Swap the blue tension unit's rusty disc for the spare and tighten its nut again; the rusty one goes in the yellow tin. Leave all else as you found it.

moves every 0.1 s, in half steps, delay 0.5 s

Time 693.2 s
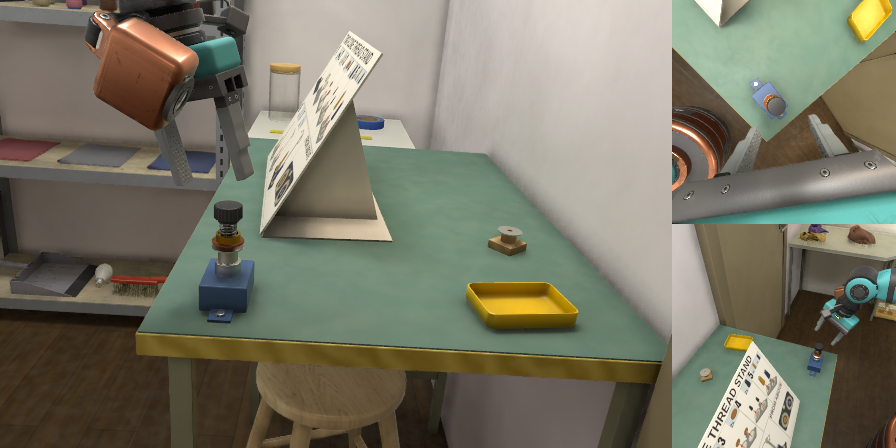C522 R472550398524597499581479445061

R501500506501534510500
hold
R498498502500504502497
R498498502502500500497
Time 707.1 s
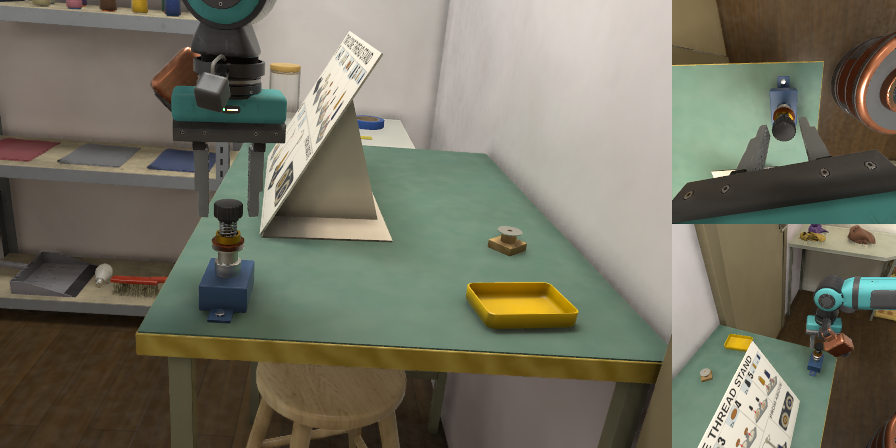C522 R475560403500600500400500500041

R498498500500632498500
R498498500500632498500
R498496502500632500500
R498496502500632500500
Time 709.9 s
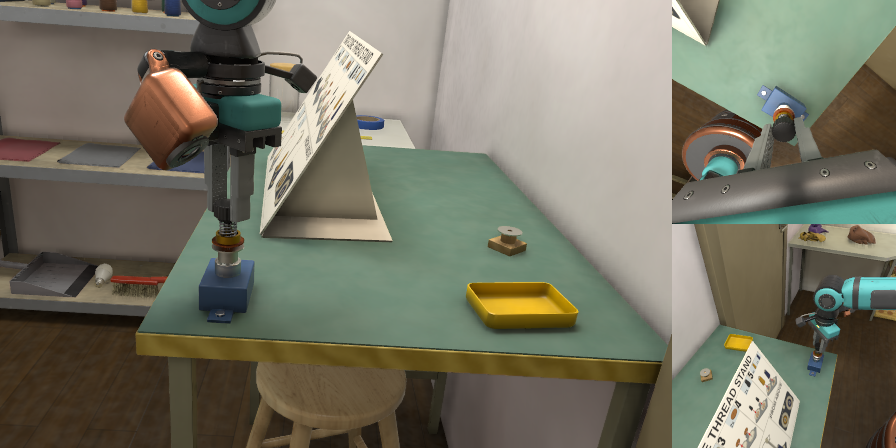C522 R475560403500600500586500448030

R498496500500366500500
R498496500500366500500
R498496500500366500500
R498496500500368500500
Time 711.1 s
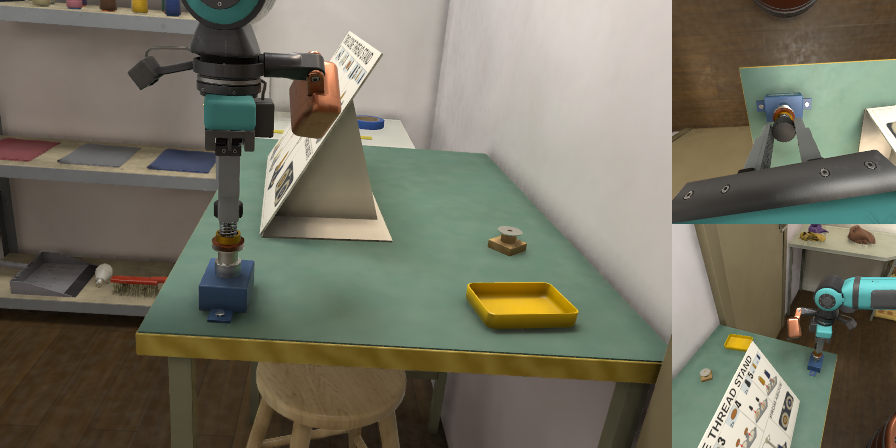C522 R475560403500600500462500592030

R498494500500366500500
R498494500500366500500
R498494500500368500500
R498492502500368500500
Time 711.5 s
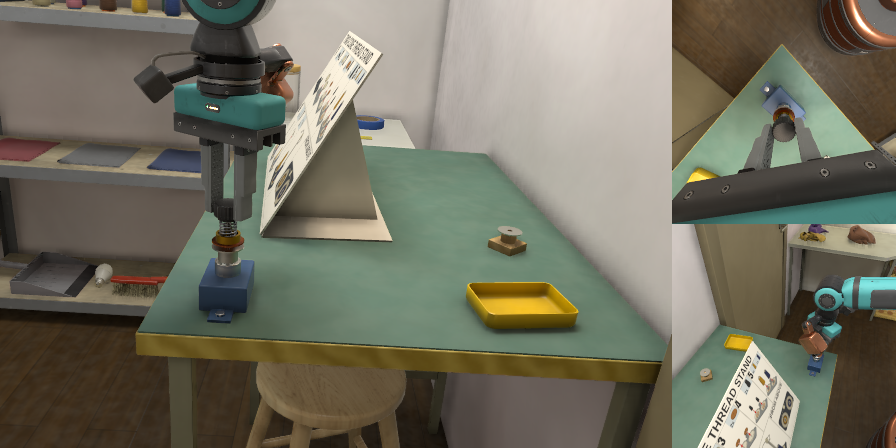C522 R475560403500600500406500534030

R498492502500368500500
R498492502500374500500
R498492502500414500500
R498492502500458500500
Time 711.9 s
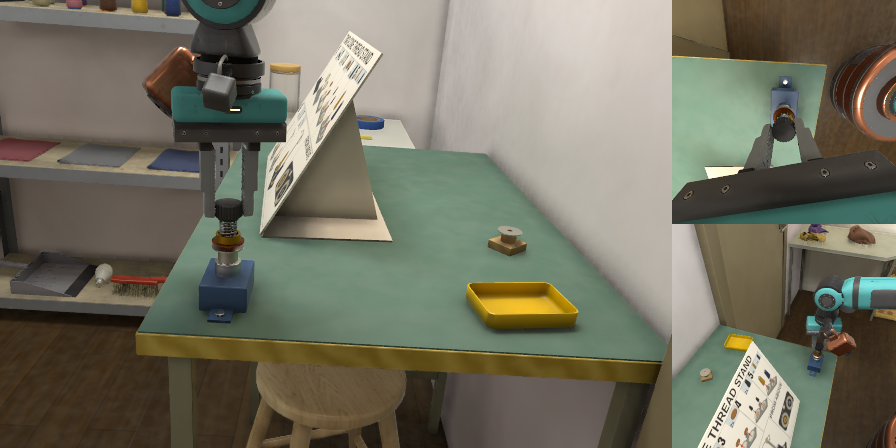C522 R475560403500600500412500452030

hold
hold
hold
R498494500500502500512
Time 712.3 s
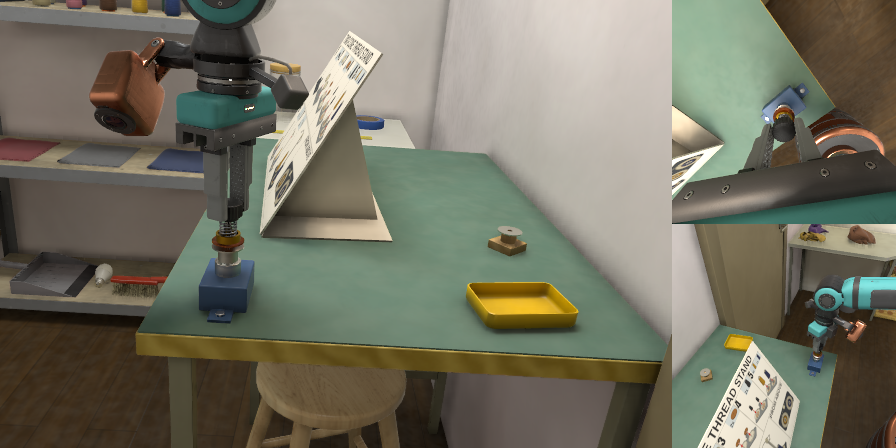C522 R475560403500600500464500407030

R498496500500512500500
R498498500500550500500
R498502500500592500500
R498500502500622500500
R498498502502632500500
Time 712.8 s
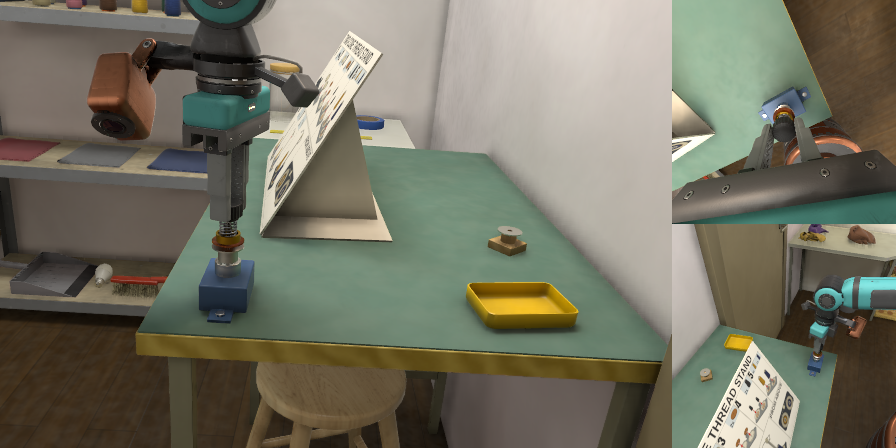C522 R475560403500600500473500404030

R498498500502632498500
R498498498500632498500
R498498500500632500500
R498498502500632500500
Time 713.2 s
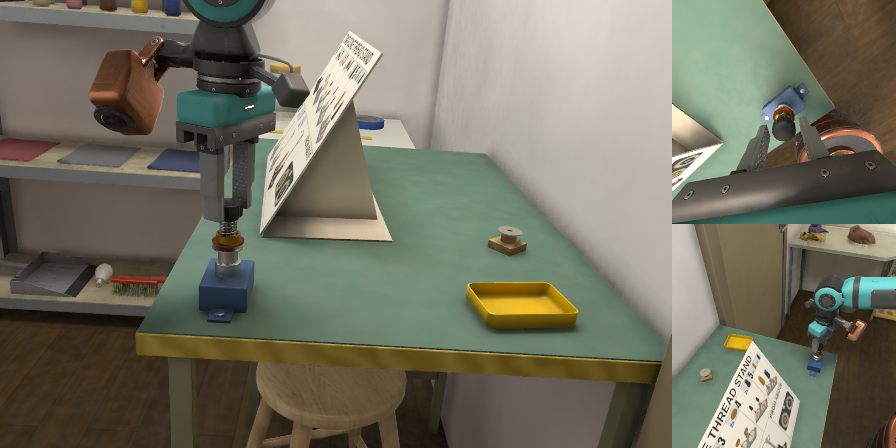C522 R474560403500600500441500419042

R498498500500632500500
R498498500500632498500
R498496500500632498500
R498498500500632498500
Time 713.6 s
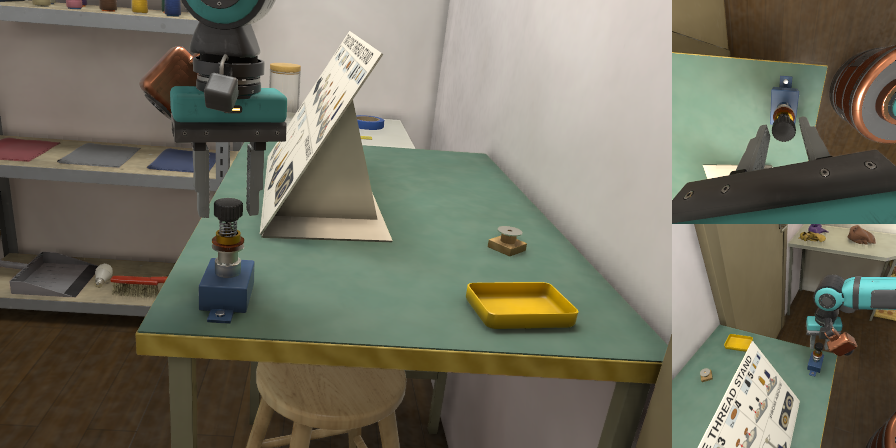C522 R474560403500600500401500489042

R498498500500632500500
R498498500500632500500
R498496500500632500500
R498496500500632498500
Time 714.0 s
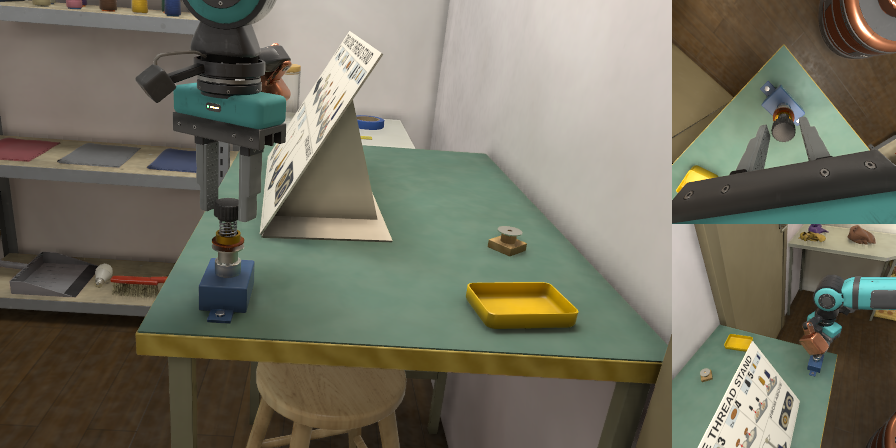C522 R475560403500600500425500566042

R498498500500632498500
R498498502498632500500
R498498502500632500500
R500498502500632500500
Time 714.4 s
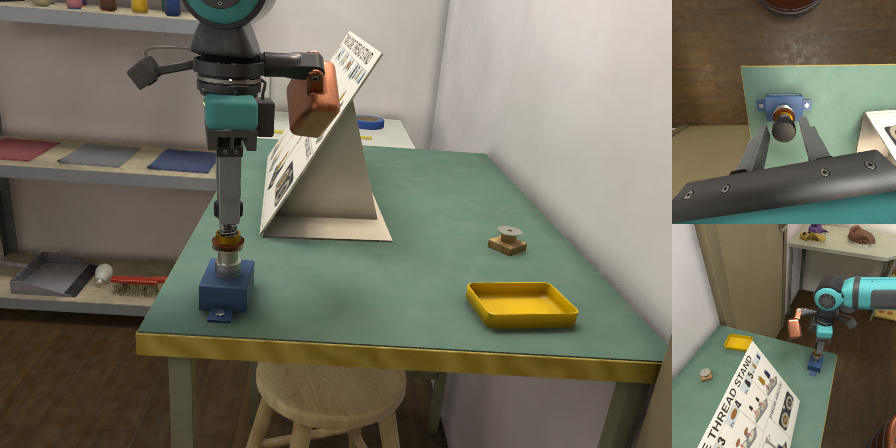C522 R474560403500600500498500600042

R498498500500632500500
R498498500500632502500
R498498500500632502500
R498498500500632500500
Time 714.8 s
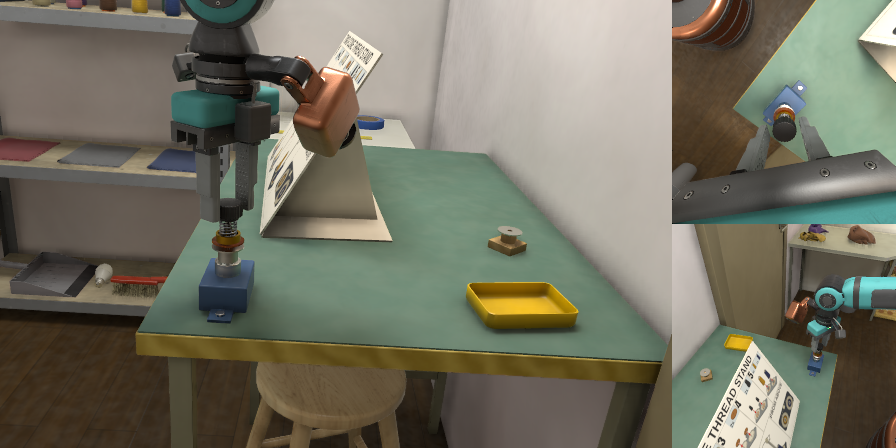C522 R474560403500600500573500569042

R498498500498632500500
R498496500498632500500
R500496500500632500500
R500498500500624500500
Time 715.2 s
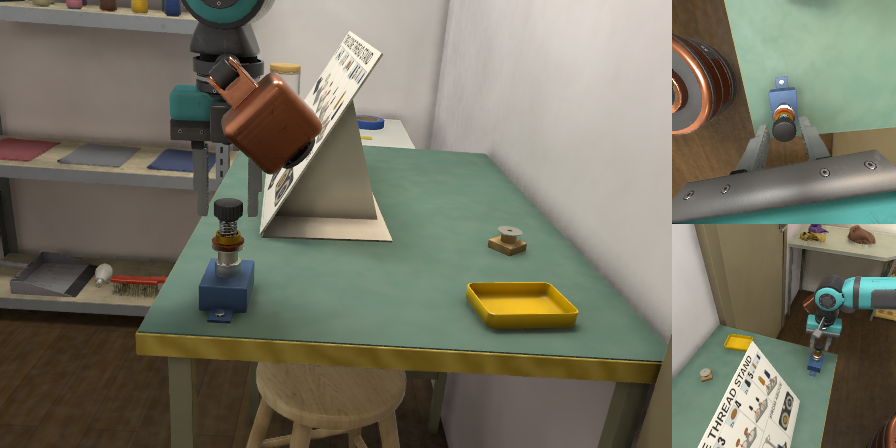C522 R474560403500600500600500503042

R498498500502588500500
R498498502500538500460
R498498500500468500500
R498498500500412500500
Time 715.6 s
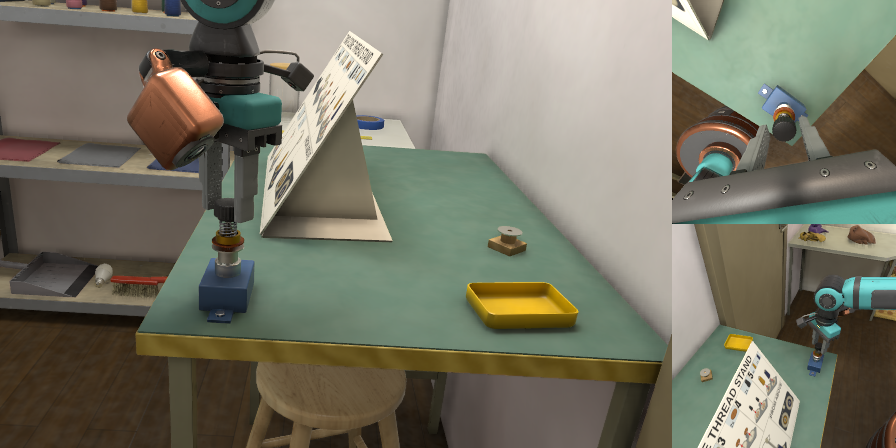C522 R474560403500600500562500421042

R498498500500378500500
R498498500500368500500
R498498500500366500500
R498498500500366500500
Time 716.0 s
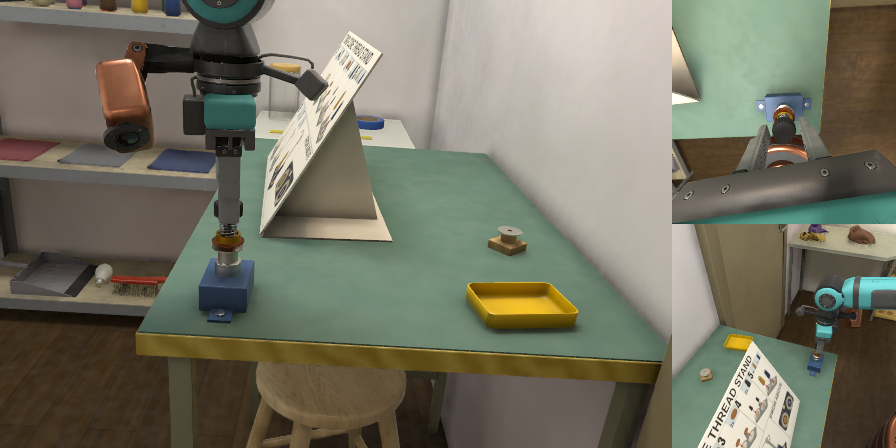C522 R475560403500600500519500402030

R498498502500366500500
R498498502500368500500
R498498502500368500500
R498498500500368500500
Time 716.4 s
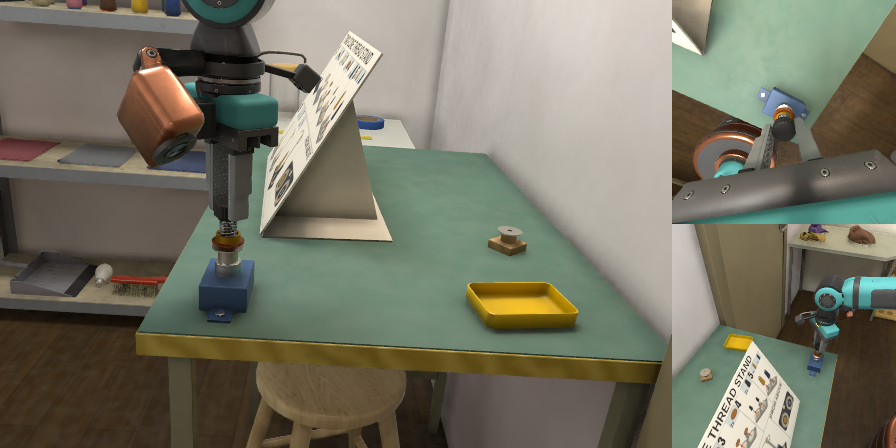C522 R475560403500600500580500440030

R498498500500366500500
R498498500500366500500
R498498500500366500500
R498498500500368500500
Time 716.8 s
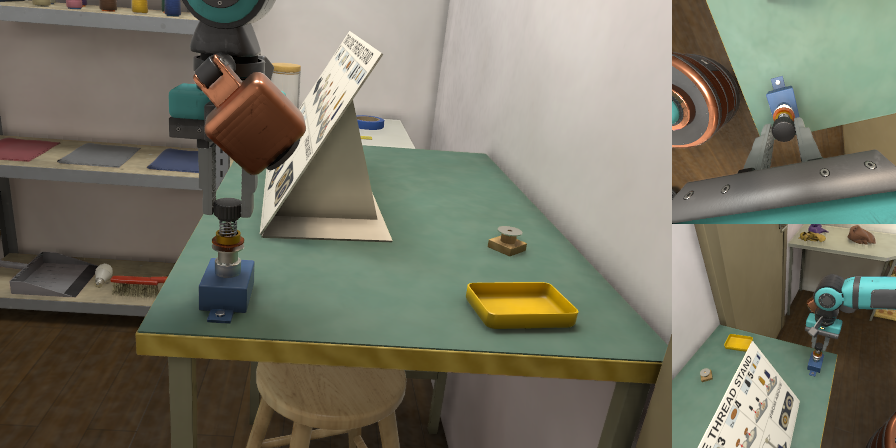C522 R475560403500600500598500519030

R498498500500368500500
R498498502500368500500
R498498502500366498500
R498498502500366498500
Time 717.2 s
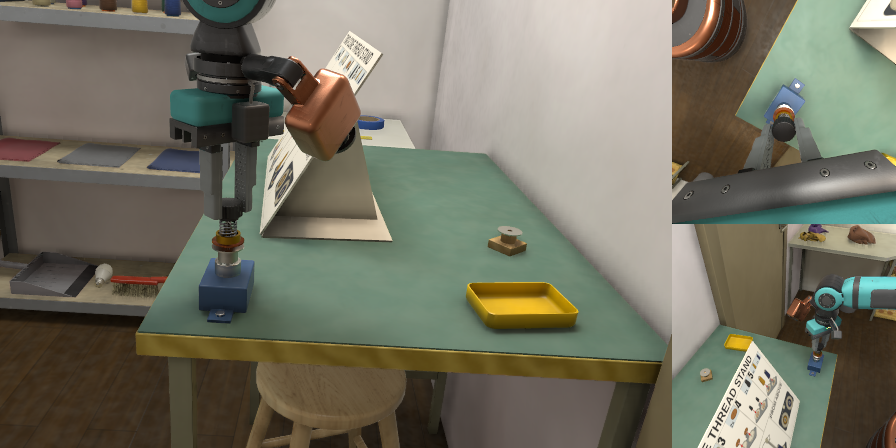C522 R475560403500600500552500586030

R498498500500368500500
R498496500500368500500
R498496500500368500500
R498496500500366500500
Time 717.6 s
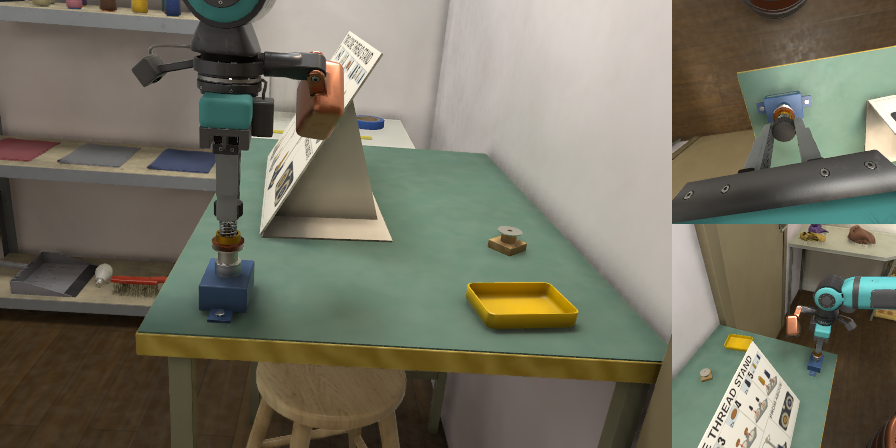C522 R475560403500600500472500596030

R498494500500366500500
R498494502500368500500
R498494502500368500500
R498494502500368500500
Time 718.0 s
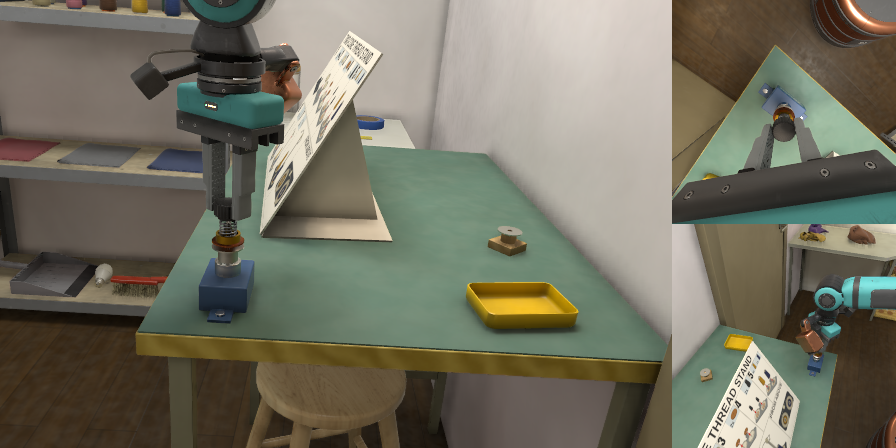C522 R475560403500600500410500543030

R498492500500366500500
R498492500500374500500
R498492500500414500500
R498492500500458500500
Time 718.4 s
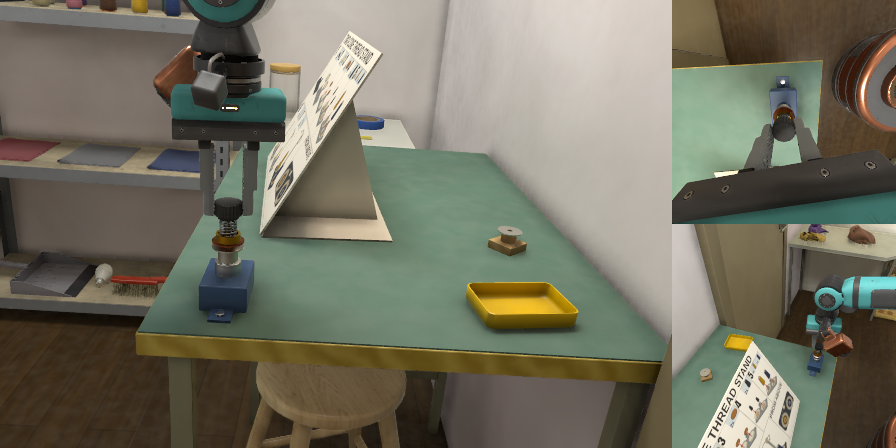C522 R475560403500600500407500462030

hold
hold
hold
R498496502500502500512
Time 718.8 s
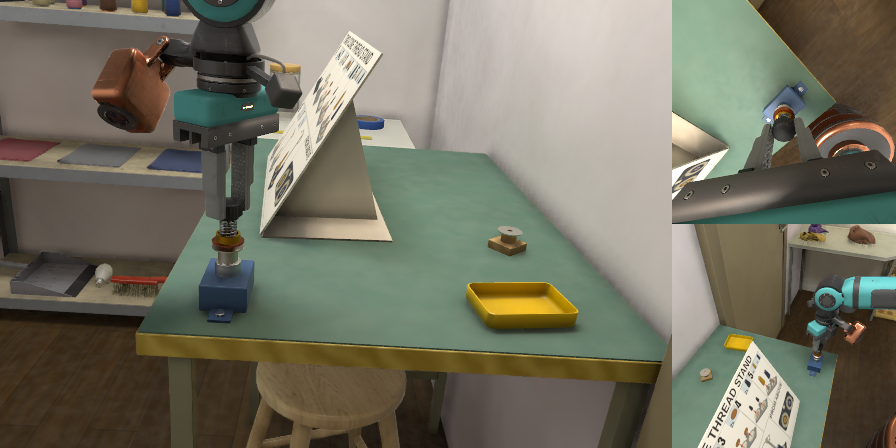C522 R475560403500600500464500407030

R498498502500512500500
R498498502500550500500
R498500500502592500500
R498500500502622500500
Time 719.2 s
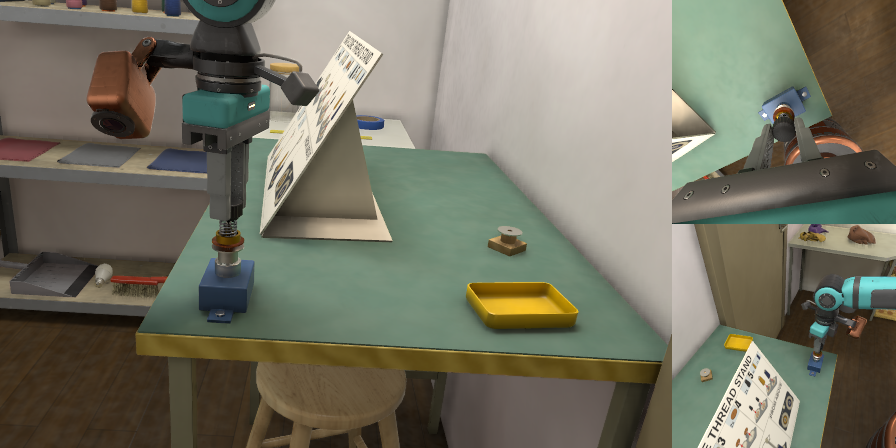C522 R475560403500600500473500404030

R498498500500630500500
R498498500500632500500
R500498500500632500500
R498498500500632498500
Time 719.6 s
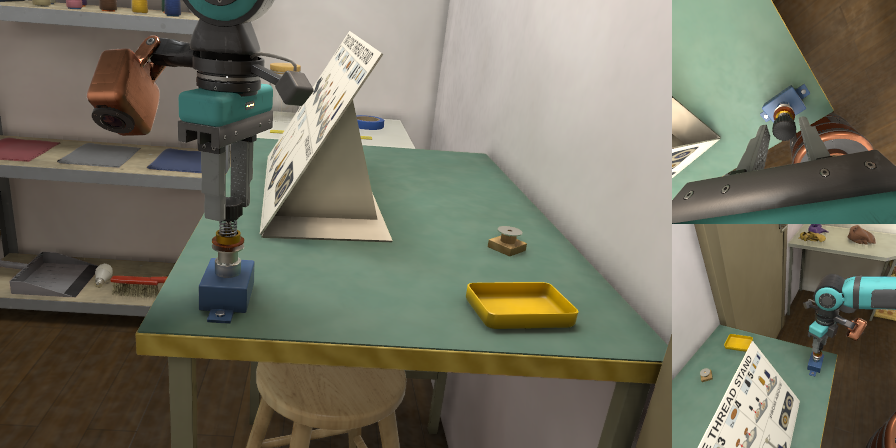C522 R474560403500600500449500414042

R498498500500632500500
R498498500500632498500
R498498500500632500500
R498498500500632498500
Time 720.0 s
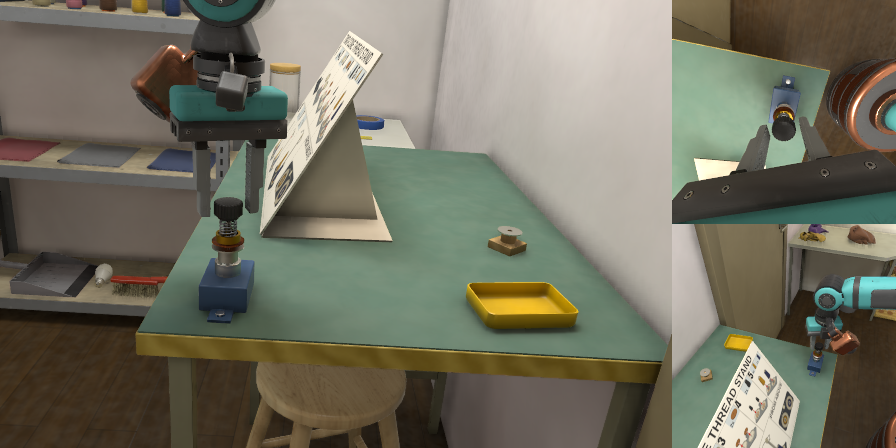C522 R474560403500600500402500479042

R498498500500632498500
R498498500500632498500
R498498500500632500500
R498498500500632500500
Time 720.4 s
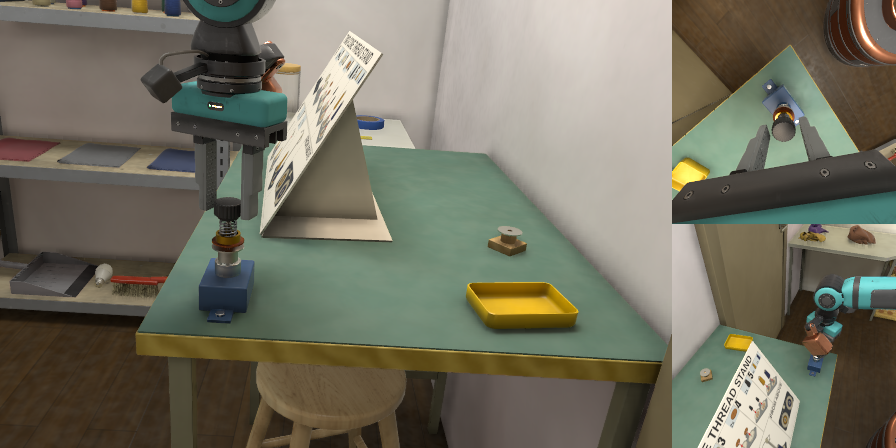C522 R475560403500600500419500558042

R498496500500632500500
R498496500500632500500
R498496502500632500500
R498498502498632500500
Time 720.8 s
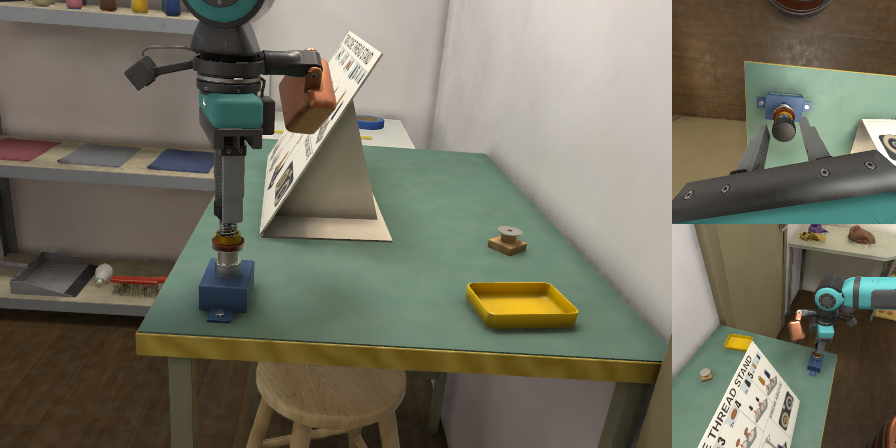C522 R475560403500600500488500599042

R498498502498632500500
R498498500498632500500
R498498500500632500500
R498498500500632500500
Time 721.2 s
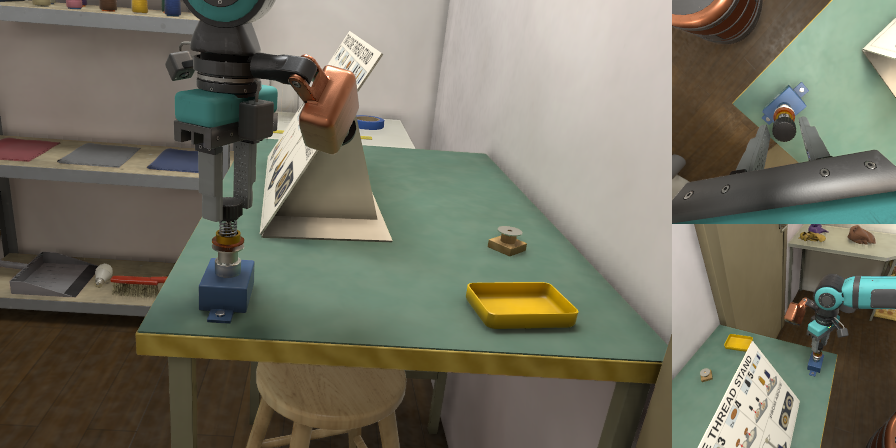C522 R474560403500600500565500576042

R498498500500632500500
R498498500500632500500
R498498500500632500500
R498498500500632500500
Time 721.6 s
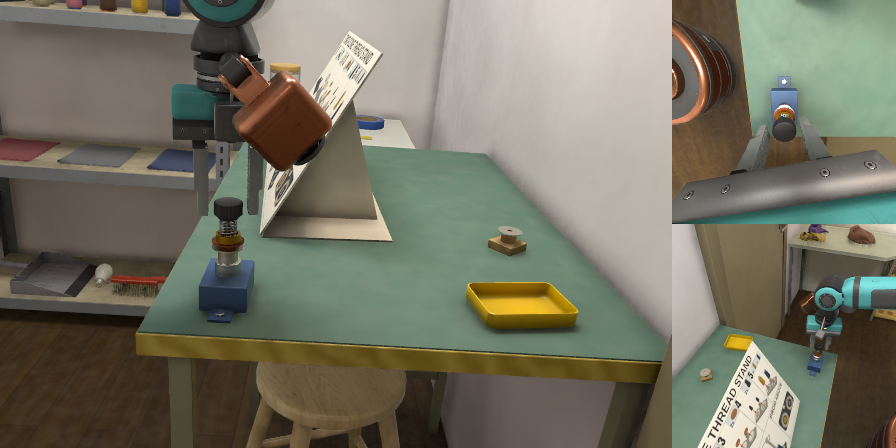C522 R474560403500600500600500503042

R500498500500624502500
R500498500500588502500
R500498500500538500460
R498496502500468500500
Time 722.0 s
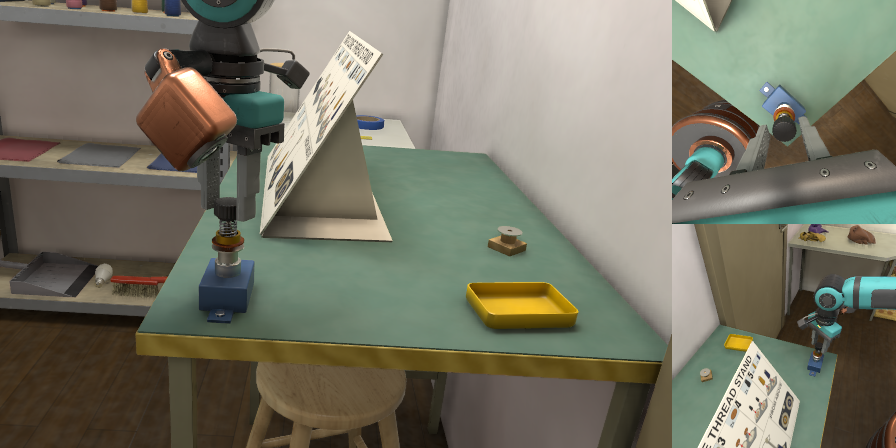C522 R474560403500600500577500436042

R496496502500412500500
R496496500500376500500
R496496500500366500500
R496496500500366500500
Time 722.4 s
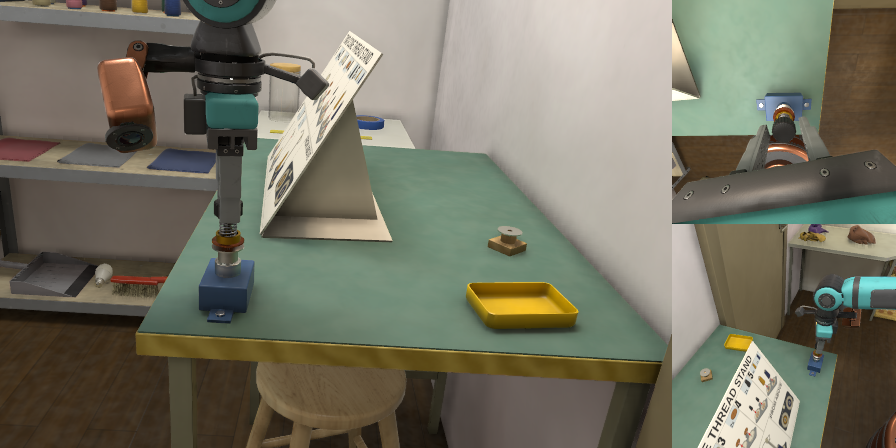C522 R475560403500600500518500402031

R498496500500366500500
R498496500500366500500
R498496500500364500500
R498496500500366500500
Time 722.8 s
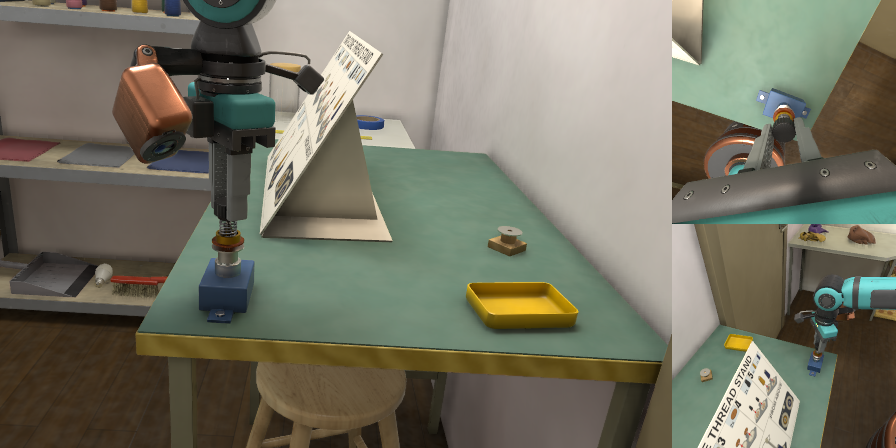C522 R475560403500600500573500431029

R498496500500368500500
R498496500500368500500
R498496500500368500500
R498496500500366500500
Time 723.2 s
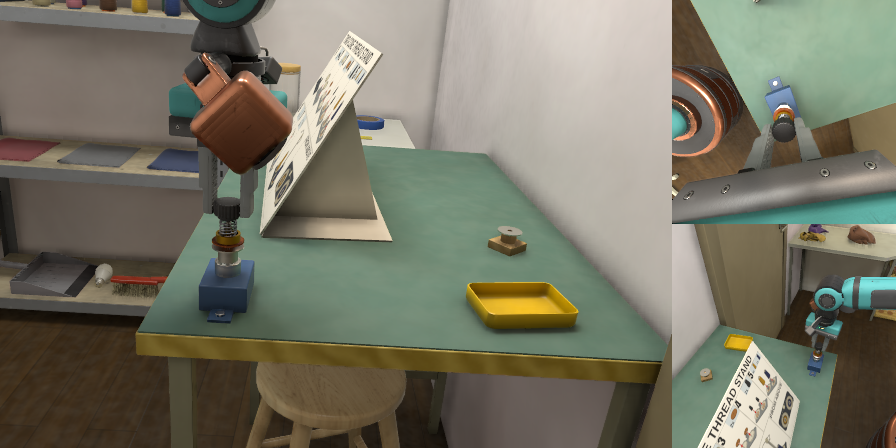C522 R475560403500600500600500508029

R498496500500366500500
R498496500500366500500
R498496500500368500500
R498496500500368500500
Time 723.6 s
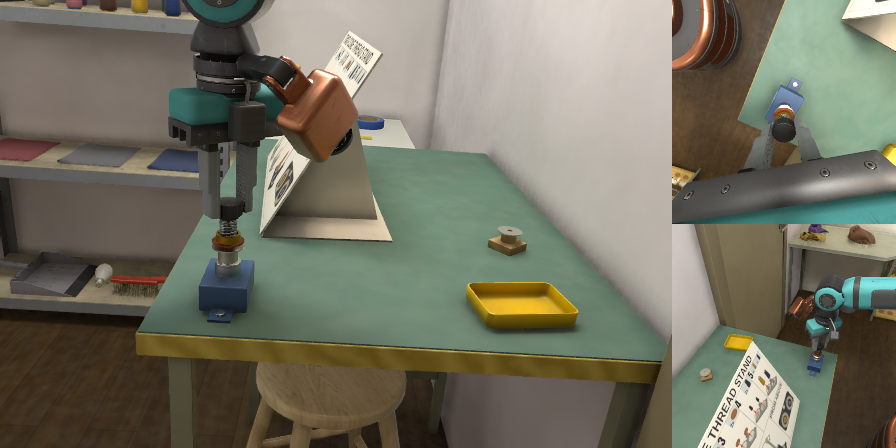C522 R474560403500600500561500579029

R498496500500368500500
R498496502500366500500
R498496502500366500500
R498494502500368500500
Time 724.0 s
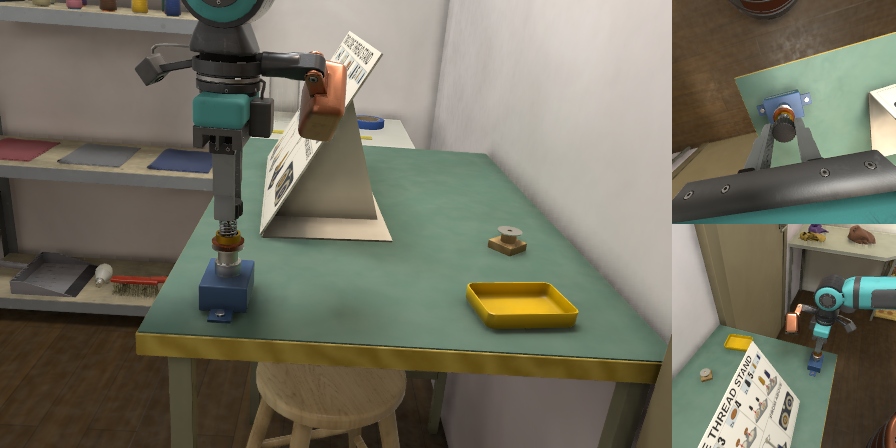C522 R474560403500600500481500598029

R498496500500368500500
R498496500500368500500
R498496502500366500500
R498496502500366500500
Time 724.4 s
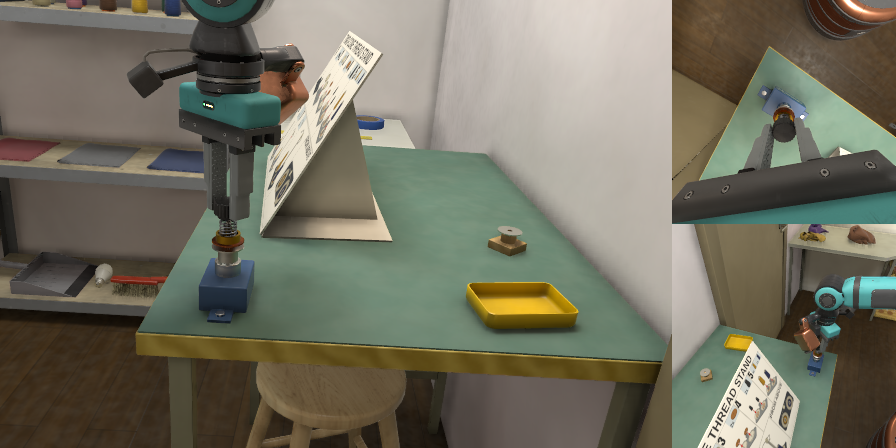C522 R474560403500600500415500552029

R498496502500368502500
R498496502500368502500
R498496502498376500500
R498496500500414500500
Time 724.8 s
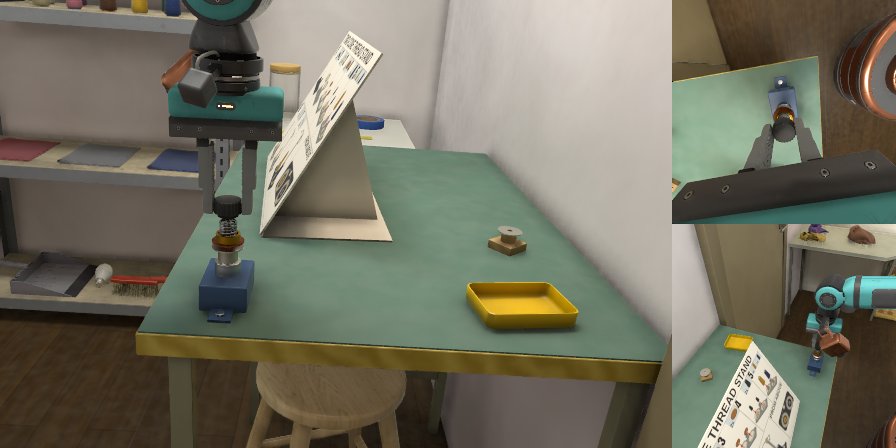C522 R475559403501600500404501472029

R498496500500458500500
R500498500500488500500
hold
hold
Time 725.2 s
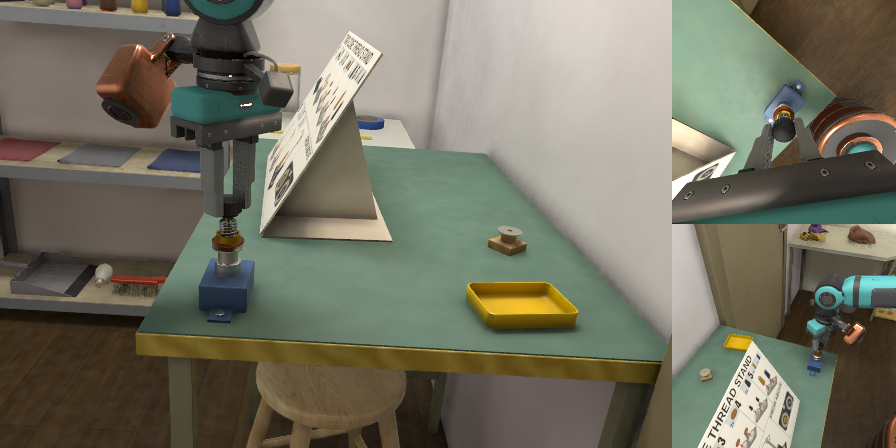C522 R474559403500600501447500415029

R498486500500512500500
R500474500500526500500
R514466498500550500500
R534468498500572500500
